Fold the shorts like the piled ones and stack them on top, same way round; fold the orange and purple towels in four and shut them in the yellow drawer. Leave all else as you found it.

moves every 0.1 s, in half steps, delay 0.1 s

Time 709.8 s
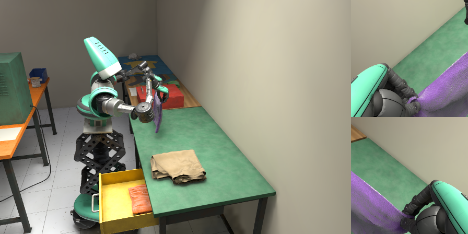C526 R480684705499599513592496539000t516538624i521552626m507552626r487547622l472549609e458664607 L469684751504599486400504500000t519465625i521448626m504452626r488454622l472451609e392675817

B483482491
L495494491501500499500 B476474487
B473471485
B474473485
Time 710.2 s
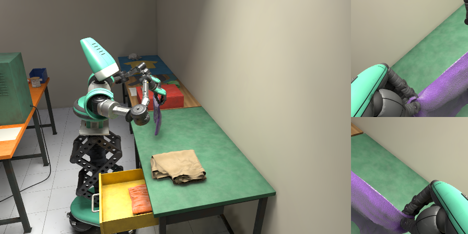C526 R472683687500599514593495536000t516538624i521552626m507552626r487547622l472549609e449664593 L463683733504599486400505504000t519465625i521448626m504452626r488454622l472451609e390675804

B480478488
B488487493
hold
L507504510
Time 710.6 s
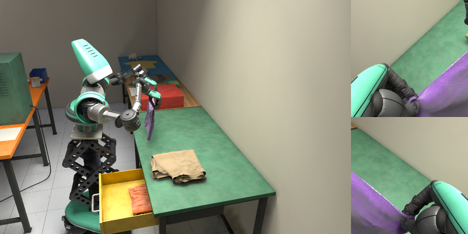C526 R468683679500599514594495534000t516538624i521552626m507552626r487547622l472549609e442664583 L460683725504599486400505505000t519465625i521448626m504452626r488454622l472451609e389675796

B500500499
B498498498
R496498493 B497496498
B496495498
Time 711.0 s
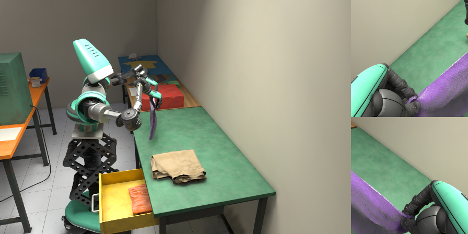C526 R469684679500599513594495534000t516538624i521552626m507552626r487547622l472549609e441664582 L461684725504599486400505506000t519465625i521448626m504452626r488454622l472451609e389675796

B496495498
B495495498
B495495497
B494494497
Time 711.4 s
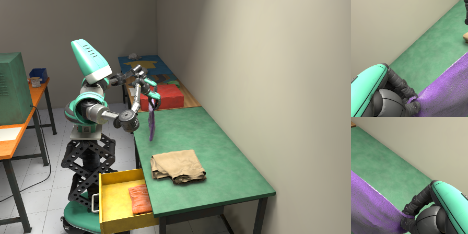C526 R467684676500599513594496533000t516538624i521552626m507552626r487547622l472549609e439664579 L460684722504599486400505506000t519465625i521448626m504452626r488454622l472451609e388675793

B494494496
B494493496
B494493496
B493492496
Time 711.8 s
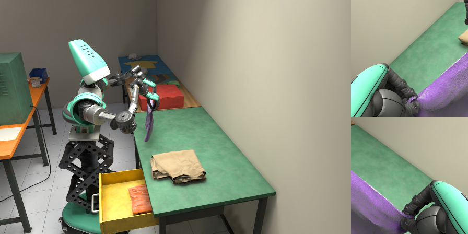C526 R465684671500599513595495532000t516538624i521552626m507552626r487547622l472549609e436664575 L458684717504599486400505508000t519465625i521448626m504452626r488454622l472451609e387675789

B493492496
B493492496
B492492496
B492492496
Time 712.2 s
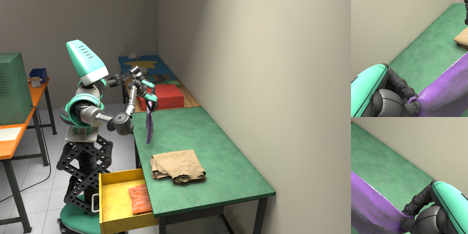C526 R462684666500599513595495531000t516538624i521552626m507552626r487547622l472549609e432664570 L456684712504599486401505509000t519465625i521448626m504452626r488454622l472451609e386675785

B493492496
B493492496
B493493496
B494493496
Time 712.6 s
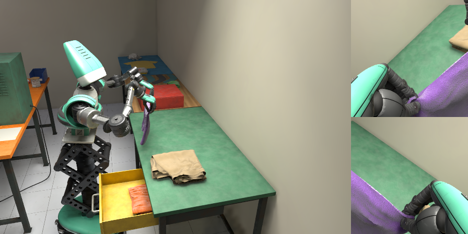C526 R460684661501599513595495530000t516538624i521552626m507552626r487547622l472549609e428664565 L454684707503599486401505510000t519465625i521448626m504452626r488454622l472451609e385675781

B494493496
B494494497
B495495497
B496495497
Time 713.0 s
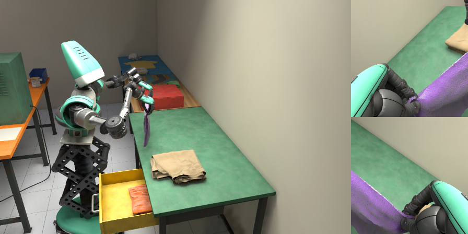C526 R458684657501599513596495529000t516538624i521552626m507552626r487547622l472549609e425664562 L452684703503599486401505511000t519465625i521448626m504452626r488454622l472451609e384675777

B496495497
B496496498
B497497499
B498498499
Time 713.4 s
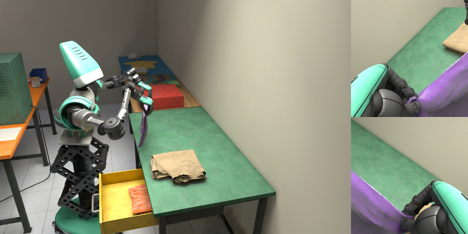C526 R456684654501599513596495528000t516538624i521552626m507552626r487547622l472549609e423664559 L451684701503599486401505512000t519465625i521448626m504452626r488454622l472451609e384675775

B498498499
hold
hold
hold
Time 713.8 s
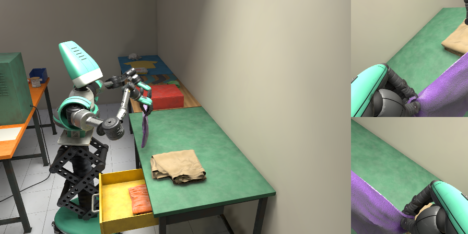C526 R456684653501599513596495528000t516538624i521552626m507552626r487547622l472549609e423664559 L451684700503599486401505512000t519465625i521448626m504452626r488454622l472451609e383675774

hold
hold
B499499499
B498498499
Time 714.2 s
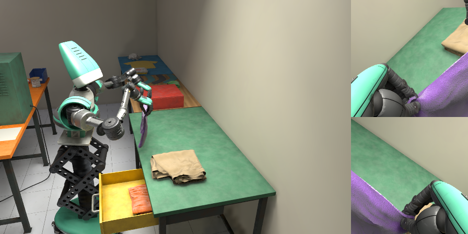C526 R456684653501599513596495528000t516538624i521552626m507552626r487547622l472549609e422664558 L451684700503599486401505512000t519465625i521448626m504452626r488454622l472451609e383675774

B498498499
B498498499
B498498499
B498498499
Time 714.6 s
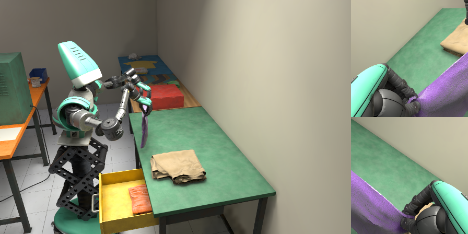C526 R455684652501599513596495527000t516538624i521552626m507552626r487547622l472549609e421664557 L450684698503599486401505512000t519465625i521448626m504452626r488454622l472451609e383675773

B498497498
B498497498
B497497498
B497497499
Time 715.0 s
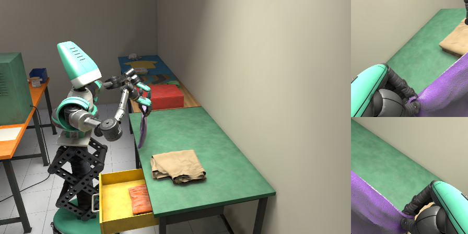C526 R454684650501599513596495527000t516538624i521552626m507552626r487547622l472549609e420664555 L450684696503599486401505513000t519465625i521448626m504452626r488454622l472451609e383675772

B497497498
B497497498
B497496498
B497496498
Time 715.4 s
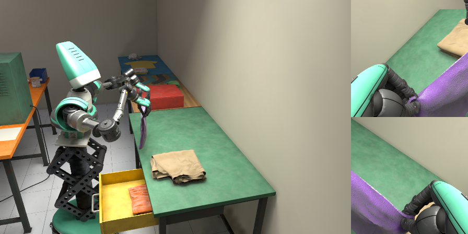C526 R453684648501599513596495526000t516538624i521552626m507552626r487547622l472549609e418664553 L449684695503599486401505513000t519465625i521448626m504452626r488454622l472451609e382675770

B496496498
B503504502
B507509505
hold
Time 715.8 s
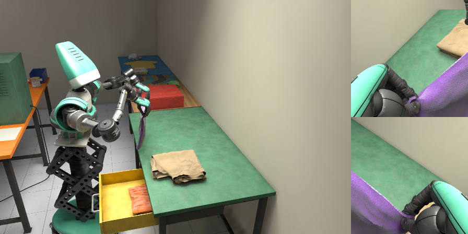C526 R453683649501599514596495527000t516538624i521552626m507552626r487547622l472549609e420664555 L449683695503599486401505513000t519465625i521448626m504452626r488454622l472451609e382675772

hold
hold
hold
hold
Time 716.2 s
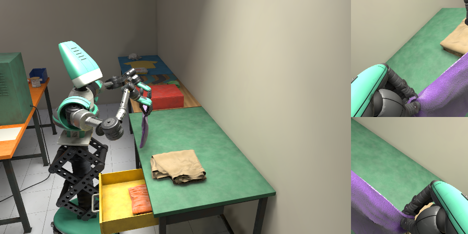C526 R455684651501599513596495527000t516538624i521552626m507552626r487547622l472549609e421664557 L450684698503599486401505512000t519465625i521448626m504452626r488454622l472451609e383675773

hold
hold
hold
hold
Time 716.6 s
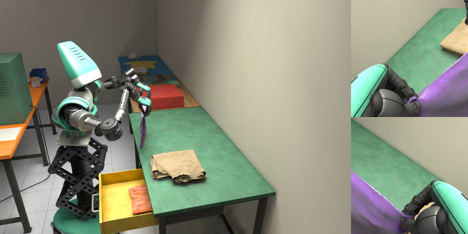C526 R455684652501599513596496527000t516538624i521552626m507552626r487547622l472549609e421664557 L450684698503599486401505512000t519465625i521448626m504452626r488454622l472451609e383675773

hold
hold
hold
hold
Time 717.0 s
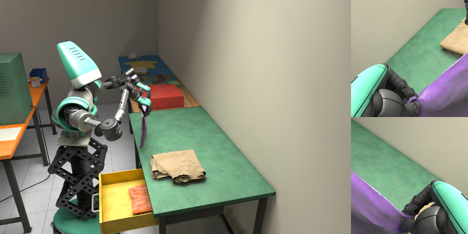C526 R455684651501599513596495527000t516538624i521552626m507552626r487547622l472549609e421664557 L450684698503599486401505512000t519465625i521448626m504452626r488454622l472451609e383675773

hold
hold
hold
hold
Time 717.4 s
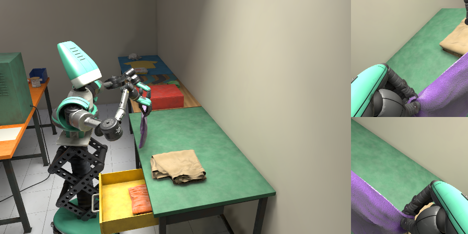C526 R455684651501599513596495527000t516538624i521552626m507552626r487547622l472549609e421664557 L450684698503599486401505512000t519465625i521448626m504452626r488454622l472451609e383675773

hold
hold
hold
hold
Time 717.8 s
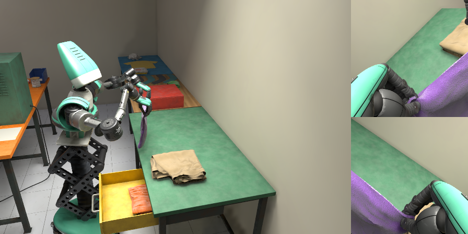C526 R455684651501599513596495527000t516538624i521552626m507552626r487547622l472549609e421664557 L450684698503599486401505512000t519465625i521448626m504452626r488454622l472451609e383675773

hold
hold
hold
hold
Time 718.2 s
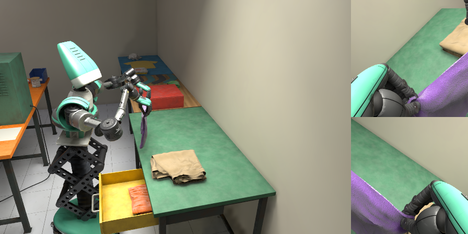C526 R455684651501599513596495527000t516538624i521552626m507552626r487547622l472549609e421664557 L450684698503599486401505512000t519465625i521448626m504452626r488454622l472451609e383675773

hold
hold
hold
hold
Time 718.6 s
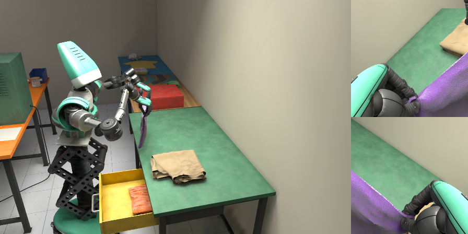C526 R455684651501599513596495527000t516538624i521552626m507552626r487547622l472549609e421664557 L450684698503599486401505512000t519465625i521448626m504452626r488454622l472451609e383675773

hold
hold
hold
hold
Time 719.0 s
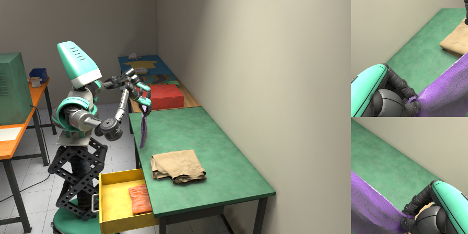C526 R455684651501599513596495527000t516538624i521552626m507552626r487547622l472549609e421664557 L450684698503599486401505512000t519465625i521448626m504452626r488454622l472451609e383675773

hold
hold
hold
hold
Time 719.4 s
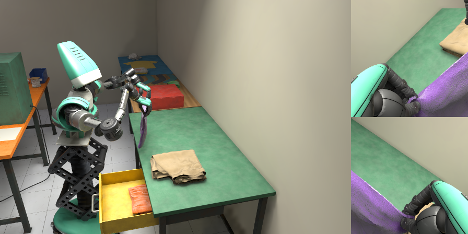C526 R455684651501599513596495527000t516538624i521552626m507552626r487547622l472549609e421664557 L450684698503599486401505512000t519465625i521448626m504452626r488454622l472451609e383675773

B497500500
B487499499
B472497497
B459496496
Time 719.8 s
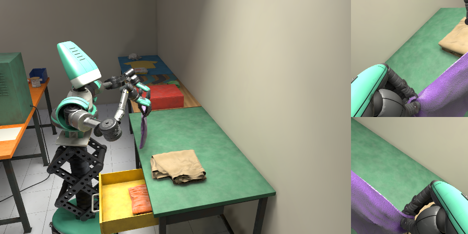C526 R451685650500599513596496527000t516538624i521552626m507552626r487547622l472549609e414664555 L446685697502599485401504513000t519465625i521448626m504452626r488453622l472451609e377676771

B451496496
B451496496
B457496497
B469497498
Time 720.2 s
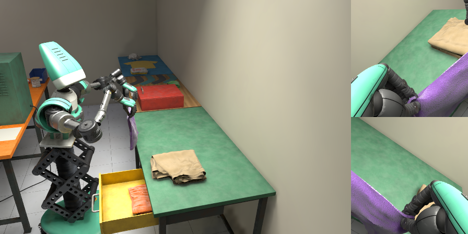C526 R424683644502599513596495526000t516538624i521552626m507552626r487547622l472549609e392664550 L420683690503599486401505514000t519465625i521448626m504452626r488454622l472451609e358675767

B485499498
B497497498
B499489495
B494479490
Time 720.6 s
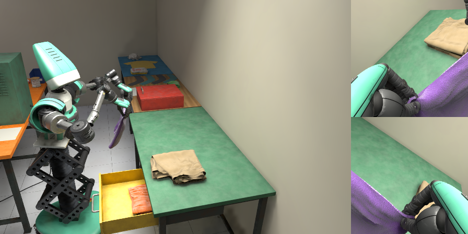C526 R424684642501599513597496525000t516538624i521552626m507552626r487547622l472549609e387664547 L421684688503599485401505515000t519465625i521448626m504452626r488454622l472451609e355675764

B489471485
B486464482
B485458480
B485456478
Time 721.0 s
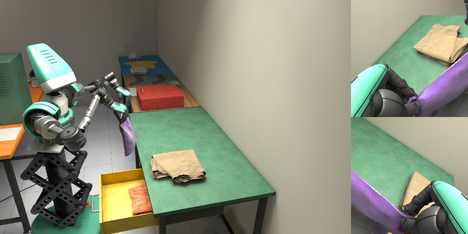C526 R418683618502599513598495520000t516538624i521552626m507552626r487547622l472549609e378664527 L417683665502599485402505520000t519465625i521448626m504453626r488454622l472451609e357675745

B485456478
B485458479
B487462481
B489468483
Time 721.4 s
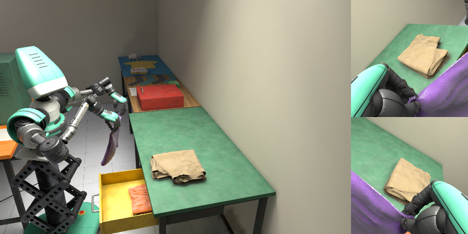C526 R412684592503599513599495513000t516538624i521552626m507552626r487547622l472549609e365664503 L414684638501599486404505527000t519465625i521448626m504453626r488454622l472451609e358675723

B491475487
B494483492
hold
hold
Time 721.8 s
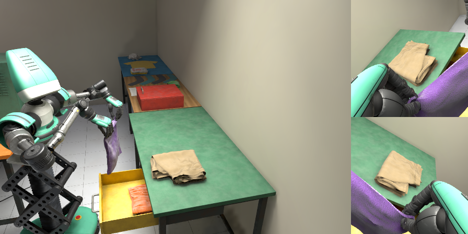C526 R408684580503599513599495510000t516538624i521552626m507552626r487547622l472549609e358664494 L411684627501599486404505529000t519465625i521448626m504453626r488454622l472451609e358675713

hold
hold
hold
hold
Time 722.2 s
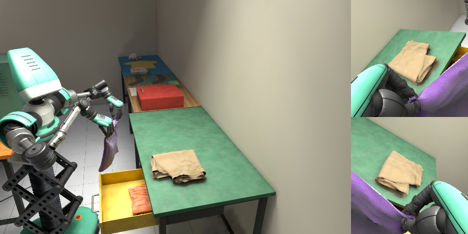C526 R408684582503599513599495510000t516538624i521552626m507552626r487547622l472549609e359664494 L412684629501599485404505529000t519465625i521448626m504453626r488454622l472451609e358675714

hold
hold
hold
hold
